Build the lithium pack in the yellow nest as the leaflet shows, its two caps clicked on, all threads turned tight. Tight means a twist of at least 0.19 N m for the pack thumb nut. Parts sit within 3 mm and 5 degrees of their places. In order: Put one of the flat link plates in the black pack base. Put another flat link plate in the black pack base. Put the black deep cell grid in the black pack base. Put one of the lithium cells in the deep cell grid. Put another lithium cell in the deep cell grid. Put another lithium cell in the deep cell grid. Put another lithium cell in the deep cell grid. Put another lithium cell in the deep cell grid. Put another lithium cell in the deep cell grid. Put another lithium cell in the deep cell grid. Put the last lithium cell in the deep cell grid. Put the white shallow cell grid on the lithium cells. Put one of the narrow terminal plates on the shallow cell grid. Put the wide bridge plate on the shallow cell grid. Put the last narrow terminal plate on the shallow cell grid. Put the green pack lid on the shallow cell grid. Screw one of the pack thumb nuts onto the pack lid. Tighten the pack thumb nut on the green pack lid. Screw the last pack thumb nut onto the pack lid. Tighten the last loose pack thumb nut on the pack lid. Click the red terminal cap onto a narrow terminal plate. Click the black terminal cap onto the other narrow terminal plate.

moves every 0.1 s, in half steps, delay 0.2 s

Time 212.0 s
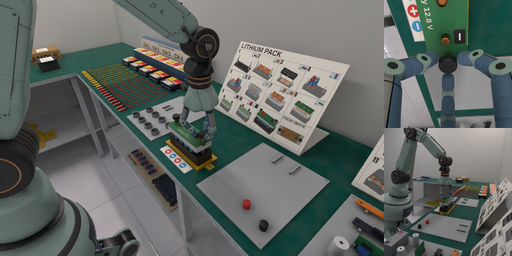C534 R502593381501600500597499524028t500478646i519511647m481511646e436482351

R500500500499388502500
R500500500500388500500
R500500500500386500500
R500500500500388500500
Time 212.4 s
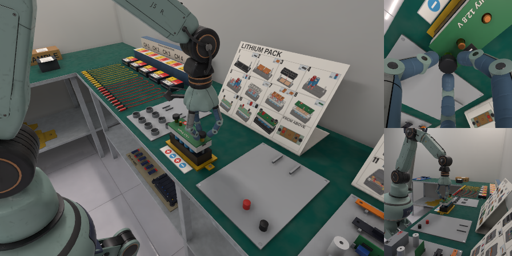C534 R502593381500600500547500588028t500478646i519511647m481511646e436482351

R500500500500386500500
R500500500500388500500
R500500500500388500500
R500500500499384502500
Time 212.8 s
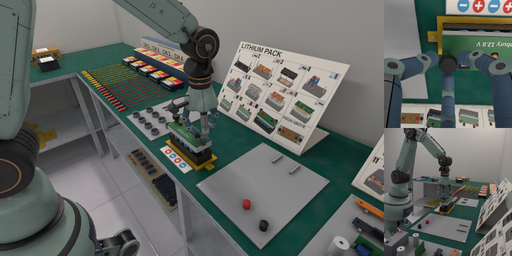C534 R502593381501600500466500594028t500478646i519511647m481511646e436482350

R500500500500388500500
R500500500500388500500
R500500500500388500500
R500500500500388500500
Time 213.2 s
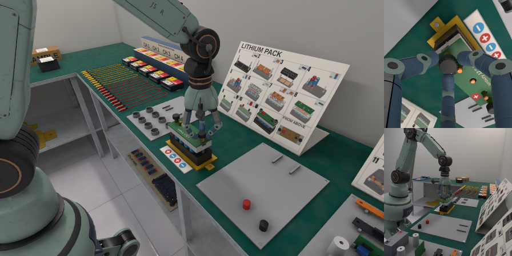C534 R502593381500600500407500536028t500478646i519511647m481511646e436482351

R500500500500414500500t500505500i496497500m504498500
R500500500500456500500
Rt500505500i496497500m504497500
Rt500499500i499500500m504497500
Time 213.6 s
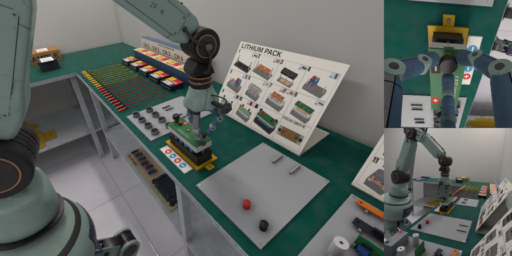C534 R502593381500600500403500476022t500481647i517509647m483510647e436482351

Rt500503499i496498498m503498498
Rt500507497i491495496m508495496
Rt500509496i490494495m509495495
hold
R500500500500524500500
R500500500500570500500i490494495
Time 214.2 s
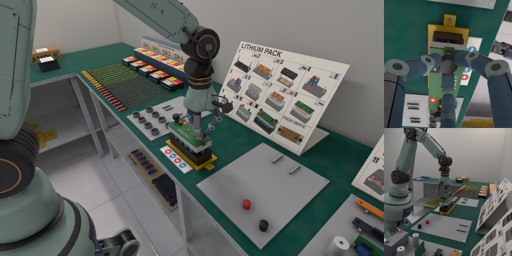C534 R502593381500600500403500476019t500483646i515509647m485509646e436482351

R500500500500602500500m509494495
R500500500498612499500i489494494m510494494
R500500500498612499500t500509496i487493493m511493494
R500500500500612500500t500510495m512492493
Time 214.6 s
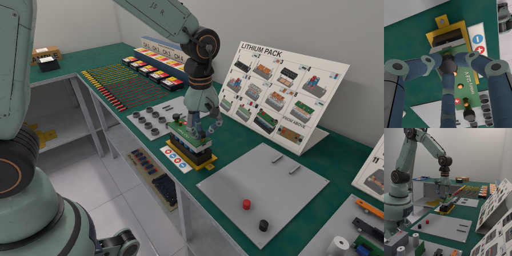C534 R502593381500600500409500541019t500483646i515509646m485509646e436482351

R500498500501612498500i487492493
R500498500501610498500
R500500500500614500500
R500500500500614500500
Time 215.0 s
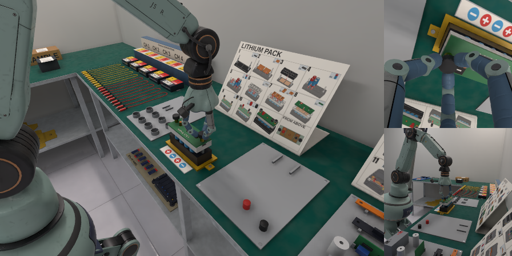C534 R502593381501600500469500595019t500483646i515508646m485509646e436482351

R500498500500612500500
R500498500501612498500
R500500500501614498500
R500500500500614500500
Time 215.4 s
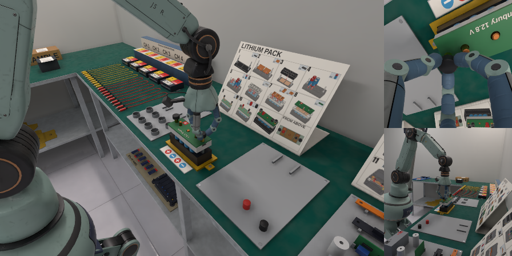C534 R502593381501600500560500580018t500483646i515508646m485509646e436482351

R500500500500612500500
R500500500500612500500
R500498500500614500500
R500500500501614498500
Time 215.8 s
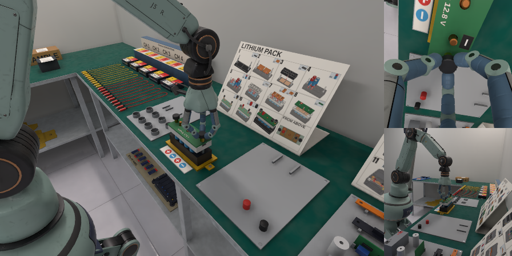C534 R502593381500600500598500519018t500483646i515508646m485509646e436482351

R500500500501614498500
R500498500500612500500
R500500500500610500500
R500500500500612500500
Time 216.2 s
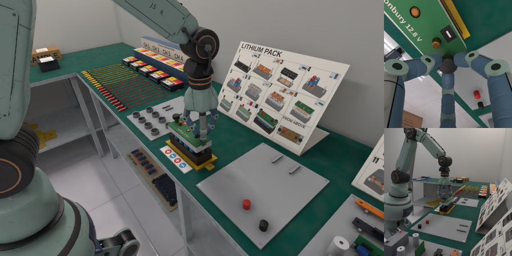C534 R502593381500600500579500439018t500483646i515508646m485509646e436482351

R500498500500612500500
R500500500500616500500
R500500500498612499500
R500500500498614499500
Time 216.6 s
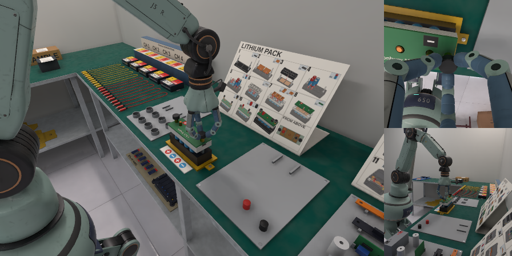C534 R502593381500600500507500400018t500483646i515508646m485509646e436482351

R500500500501614498500
R500500500501614498500
R500500500500588500500
R500500500500542500500
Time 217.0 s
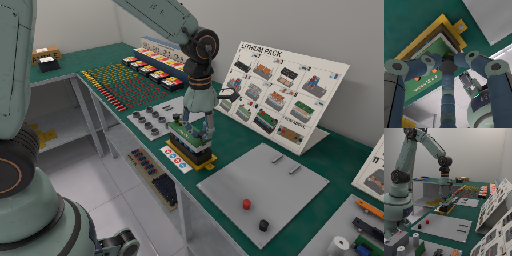C534 R502593381501600500430501429018t500483646i515508646m485509646e436482351

R500500500500512500500
hold
hold
Rt500505498i493496497m506496497
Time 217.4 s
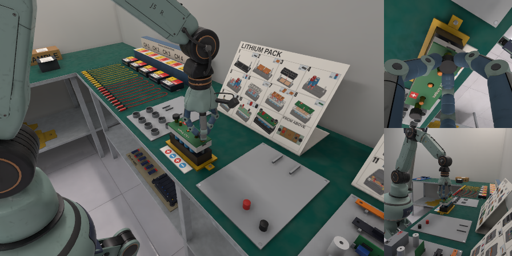C534 R502593381500600500418500443019t500483646i515508646m485509646e436482351

Rt500499500i499500500m501500500
Rt500498500i502501500m498501500
Rt500497500i503502500m497502500
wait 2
R500500500500474500500t500499500i501501500
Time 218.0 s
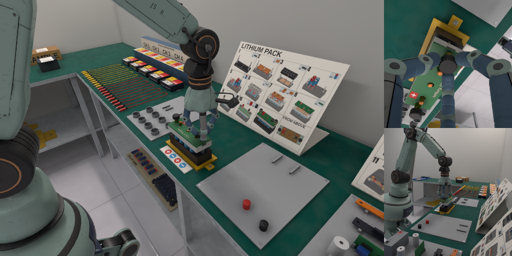C534 R502593381500600500418500443025t500479646i518510646m482510646e436482351

R500498500500430500500m499500500
R500498500500398500500t500499500
R500500500500388500500
R500500500500386500500
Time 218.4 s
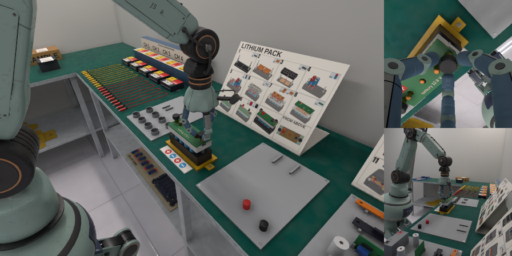C534 R502593381501600500450500413027t500478646i519511647m481511646e436482351

R500500500499388502500m499501500
R500500500499388502500
R500500500500388500500
R500500500500388500500
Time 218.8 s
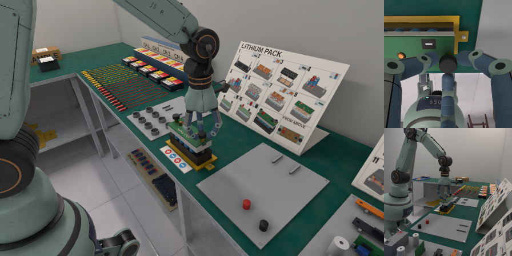C534 R502593381500600500533499406028t500478646i519511647m481511646e436482351

R500500500500388500500
R500500500500386500500
R500500500499390502500
R500500500499388502500
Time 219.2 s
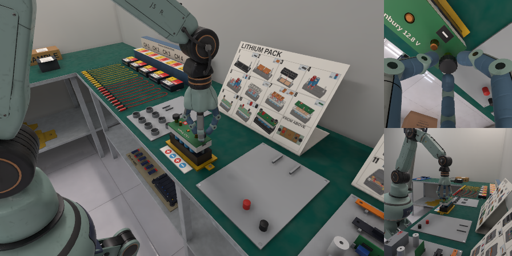C534 R502593381501600500596499471029t500478646i519511647m480512646e436482351

R500500500500386500500
R500500500500388500500
R500500500499388502500
R500500500499386502500
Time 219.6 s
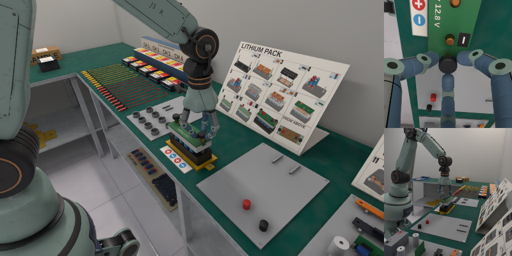C534 R502593381501600500590499543029t500478646i519511647m480512646e436482351

R500500500500386500500
R500500500500388500500
R500500500499386502500
R500500500499388502500
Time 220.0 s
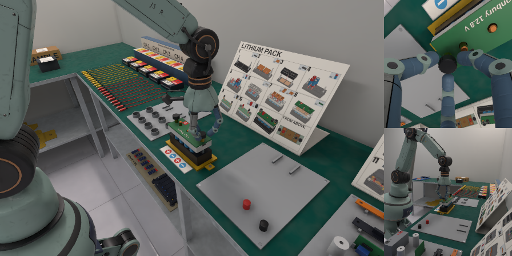C534 R502593381501600500526500596029t500478646i519511647m480512646e436482351

R500500500500386500500
R500500500500386500500
R500500500500388500500
R500500500500388500500
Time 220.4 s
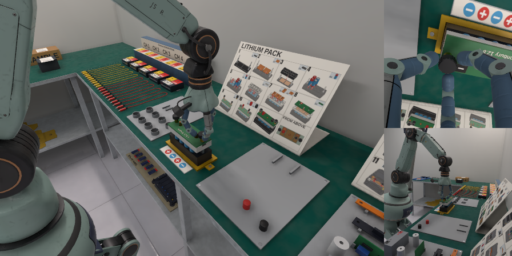C534 R502593381501600500445500584029t500478646i519511647m480512646e436482351

R500500500500388500500
R500500500500386500500
R500500500500388500500
R500500500500414500500t500504500i496498500m503498500
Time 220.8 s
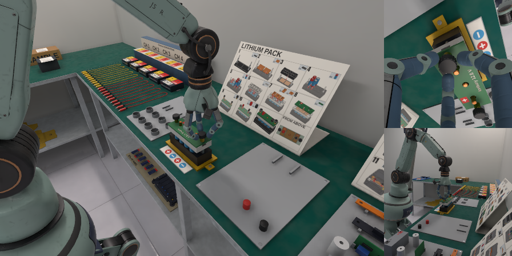C534 R502593381500600500401500515029t500478646i519511647m480512646e436482351

R500500500500458500500
R500500500500488500500t500504500i496498500m503498500
Ri498499500m504498500
Rt500499500i500500499
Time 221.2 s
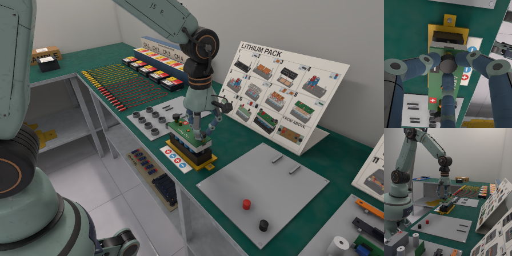C534 R502593381500600500403500475022t500481647i516510647m483510646e436482351

R500500500m504498500
Rt500503499i495497498m503498499
Rt500508497i490494496m507496496
Rt500509497i489493495m509495495
hold
R500500500500524500500t500507497m509495495
R500500500500570500500i490494495
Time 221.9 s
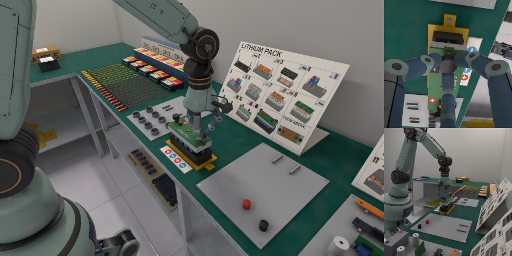C534 R502593381500600500403500475019t500482646i515509646m485509646e436482351

R500500500500602500500i489494495
R500500500500612500500t500508497m510494495
R500500500500612500500t500509496i487493494m511493494
R500500500500612500500t500510495i486493492m512492493
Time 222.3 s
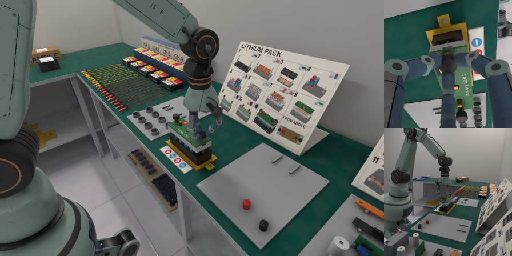C534 R502593381500600500404500529019t500482646i515509646m486509646e436482351

R500500500500612500500
R500500500500616500500m512493493
R500500500500614500500
R500500500500614500500
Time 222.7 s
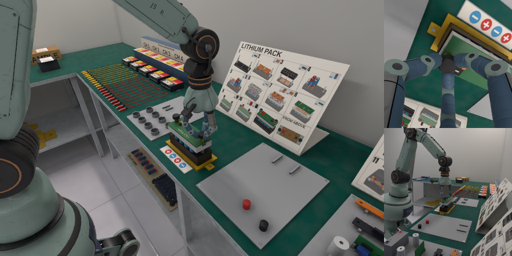C534 R502593381500600500459500591018t500483646i514509646m485508646e436482351

R500500500500610500500
R500500500500612500500
R500500500500612500500
R500500500501612498500
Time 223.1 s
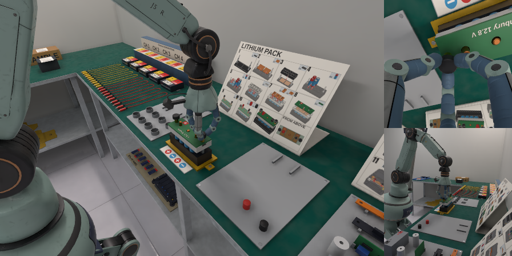C534 R502593381500600500541500591018t500483646i514509646m485508646e436482351

R500500500501614498500
R500500500500614500500
R500500500500614500500
R500500500500612500500
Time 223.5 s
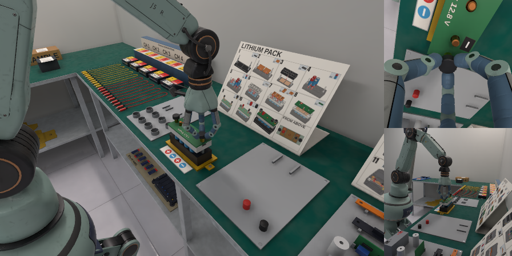C534 R502593381500600500598500520018t500483646i514509646m485508646e436482351

R500500500500610500500
R500500500500612500500
R500500500501614498500
R500500500501616498500
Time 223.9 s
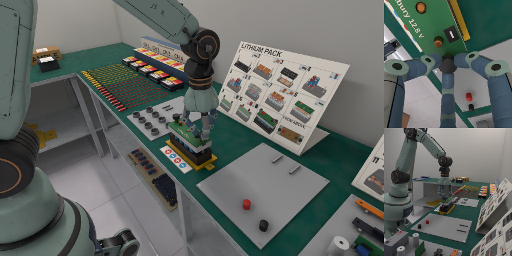C534 R502593381500600500586500449018t500483646i514509646m485509646e437482351

R500500500500614500500
R500500500500614500500
R500500500498612499500
R500500500498610499500
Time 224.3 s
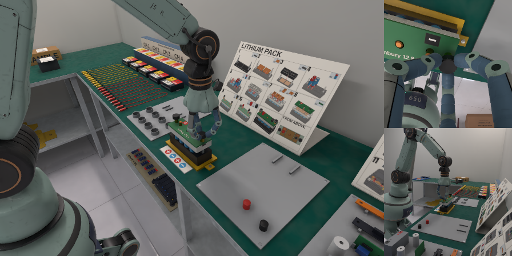C534 R502593381500600500507500400018t500483646i514509646m485509646e436482351

R500500500500614500500
R500500500501614498500
R500500500500588500500
R500500500500544500500i485493493m512493494
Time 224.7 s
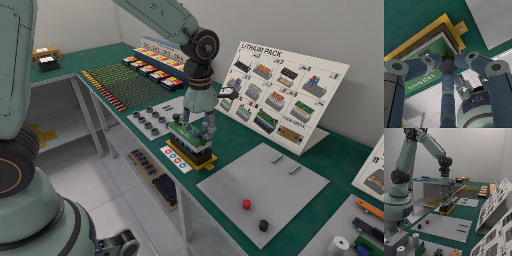C534 R502593381500600500439500421018t500483646i514509646m485509646e436482351

R500500500500510500500
hold
R500500500500500500500
Rt500505498i492496497m506497497
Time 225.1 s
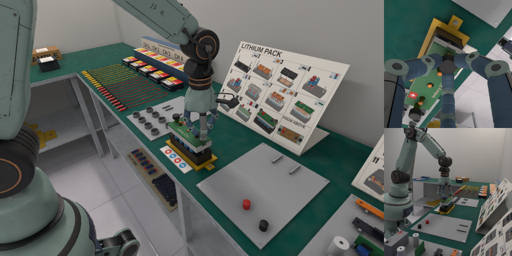C534 R502593381500600500418500442018t500483646i514509646m485509646e436482351

Rt500499500i500499500m501500500
Rt500498500i502501500m498501500
Rt500497500i503502500m497502500
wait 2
Rt500499500i502501500m499501500
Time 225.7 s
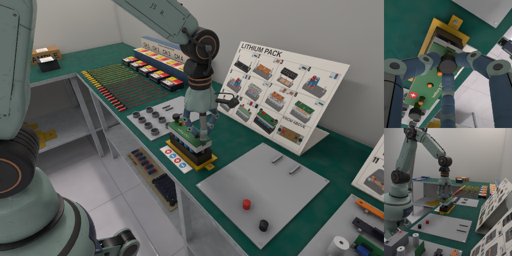C534 R502593381500600500418500442025t500479646i517511647m482510646e436482351

Rt500499500
R500500500500474500500i501500500m499500500
R500500500500430500500
R500498500500400500500t500499500i501500500
R500498500500390500500
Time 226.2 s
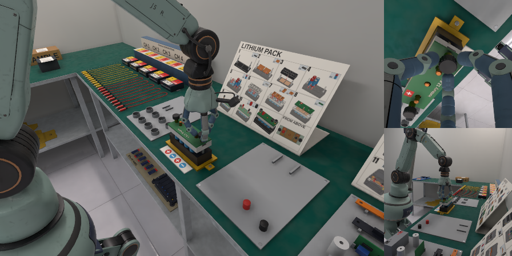C534 R502593381500600500434500425028t500478646i519511647m481511646e436482351

R500500500500386500500
R500500500500388500500
R500500500499386502500
R500500500499386502500
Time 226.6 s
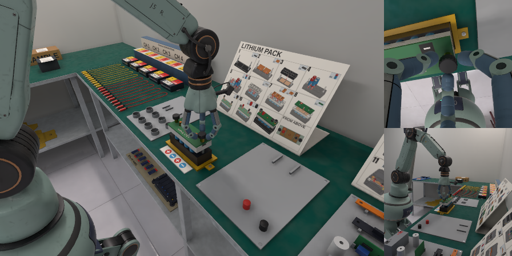C534 R502593381501600500511500401029t500478646i520512647m481511646e436482351

R500500500500386500500
R500500500500386500500
R500500500500386500500
R502500501500388500500
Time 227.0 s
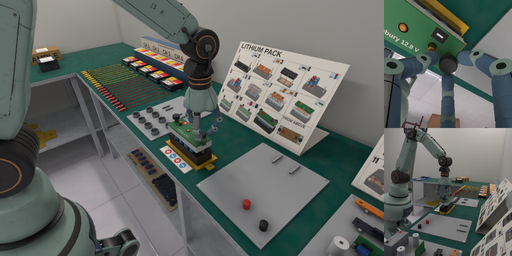C534 R502593381501600500588499452029t500478646i520512647m481511646e436482351

R500500500499386502500
R500500500499386502500
R500500500500388500500
R500500500500388500500
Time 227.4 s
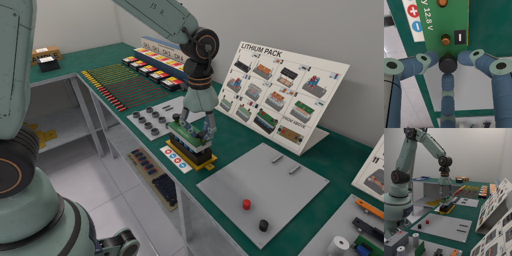C534 R502593381500600500597500524029t500478646i520512647m481511646e436482351

R500500500499390502500
R500500500499388502500
R500500500500386500500
R500500500500386500500
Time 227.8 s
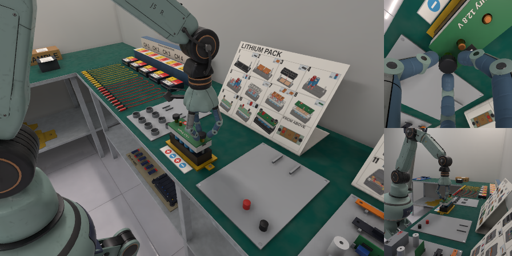C534 R502593381500600500547500588029t500478646i520512647m481511646e436482351

R500500500500388500500
R500500500499388502500
R500500500499386502500
R500500500500388500500
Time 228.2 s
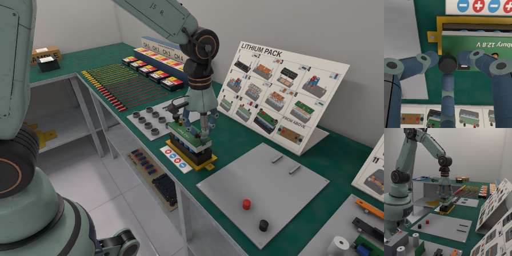C534 R502593381500600500464500593029t500478646i520512647m481511646e436482351

R500500500500386500500
R500500500500386500500
R500500500500386500500
R500500500500388500500
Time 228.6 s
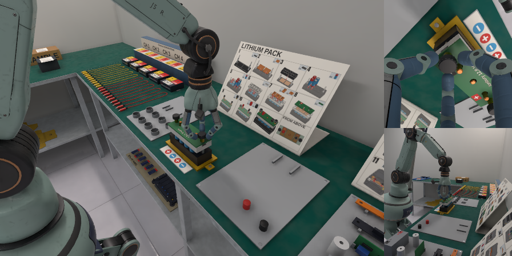C534 R502593381500600500406500535029t500478646i520512647m481511646e436482351

R500500500500414500500t500504500i496497500m504498500
R500500500500458500500
Rt500504500i496497500m504498500
Rt500504500i495497500m504498500
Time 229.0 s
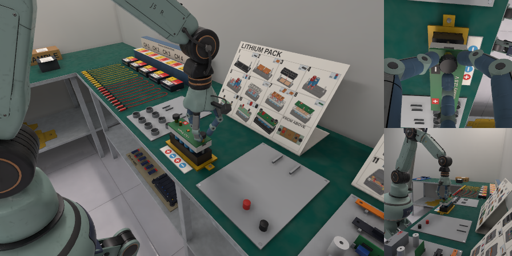C534 R502593381501600500403501476023t500480646i517510647m483510646e436482351

Rt500501500i497498499m503499499
Rt500505498i492495496m508496496
Rt500509495i487493492m513493493
Rt500510495i486492492m513493493
R500500500500526500500
R500498500500570500500
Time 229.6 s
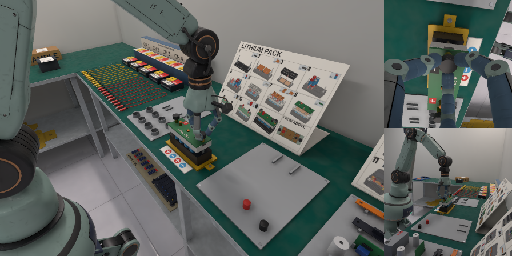C534 R502593381501600500403501475019t500482646i515509646m485508646e436482351

R500498500500602500500i487493493m512492493
R500500500500612500500
R500500500500612500500
R500498500500612500500
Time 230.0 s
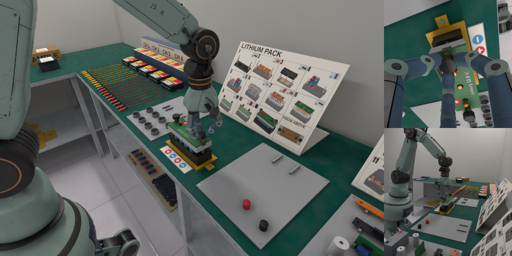C534 R502593381500600500408500540018t500482646i515508646m486509646e436482351

R500498500500612500500
R500500500500612500500
R500500500500612500500
R500498500500612500500
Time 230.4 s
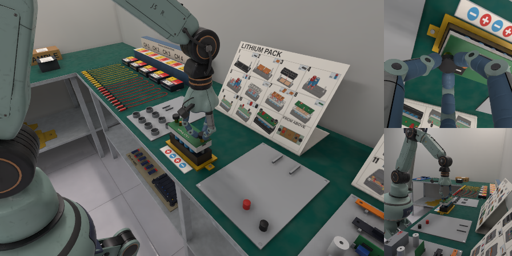C534 R502593381500600500469500595018t500482646i515508646m486509646e436482351

R500498500500612500500
R498500499500612500500i486495493m511492494
R498500499500614500500
R500498500500614500500
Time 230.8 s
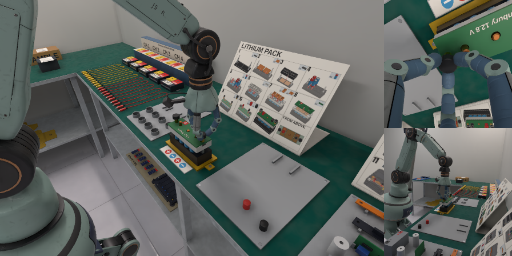C534 R502593381500600500550500587018t500482646i515508646m486509646e437482351

R500500500498614499500
R500500500499614497500
R500500500501614498500
R500500500500614500500
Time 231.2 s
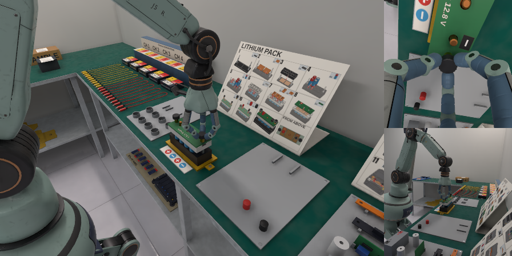C534 R502593381501600499598499520019t500482646i515508646m485508646e436482351

R500500500500612500500
R500500500501612498500
R500500500501614498500
R500500500500614500500
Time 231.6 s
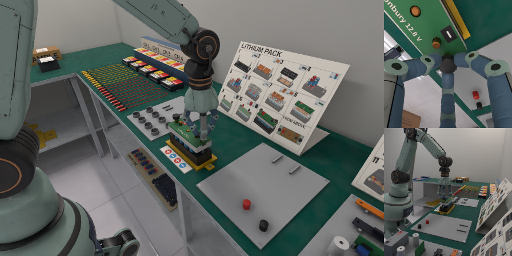C534 R502593381501600500580499440018t500482646i515508646m485508646e436482351

R500500500500614500500
R500500500500614500500
R500500500501614498500
R500500500500614500500
